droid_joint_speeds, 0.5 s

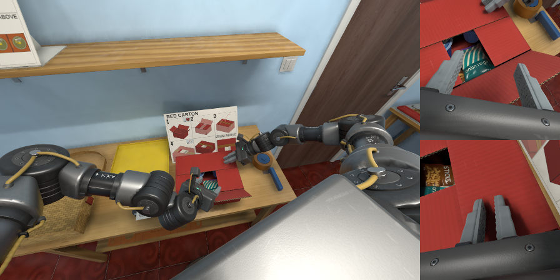R joints 44 65 -81 95 -21 15 -133, 486 -325 160, 35 69 -64, 89 -45 0, 14. L joints 79 -5 -114 117 -34 -61 -54, 362 -161 264, 41 -64 -65, -84 -54 0, 68. Torso joints 923. Base. Head -28 48. Camera 119 -37 818, 59 -31 -74, -47 -88 0

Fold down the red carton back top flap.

[0.00, 0.00, 0.00, 0.00, 0.01, 0.00, 0.00, 0.87, -0.57, 0.24, 0.57, 0.02, -0.29, -0.09, -0.58, 0.38, 0.002, 0.000, 0.000, 0.000, 0.00, 0.00]
